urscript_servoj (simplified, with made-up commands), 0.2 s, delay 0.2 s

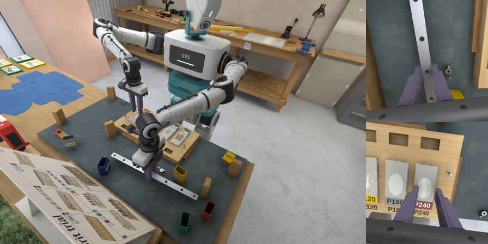R joints 110 37 -111 117 101 -75 77, 390 -133 922, 0 0 -100, -3 -100 0, 36. L joints 95 10 -110 40 108 -82 -58, 633 160 897, 0 0 -100, -100 -9 0, 22. Torso joints 346. Base. Camera 923 427 1512, -67 -35 -65, -52 85 8
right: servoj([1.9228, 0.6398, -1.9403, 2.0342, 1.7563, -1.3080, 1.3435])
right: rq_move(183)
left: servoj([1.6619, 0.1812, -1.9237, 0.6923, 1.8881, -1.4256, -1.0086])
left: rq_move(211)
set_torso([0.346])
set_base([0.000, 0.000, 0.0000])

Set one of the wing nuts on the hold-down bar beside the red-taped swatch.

right: servoj([2.0677, 0.9303, -2.0077, 2.1930, 1.7895, -1.3839, 1.7320])
right: rq_move(185)
left: servoj([1.8397, 0.2431, -1.9013, 0.9251, 1.9370, -1.5188, -0.8666])
left: rq_move(254)
set_base([0.000, 0.000, 0.0001])
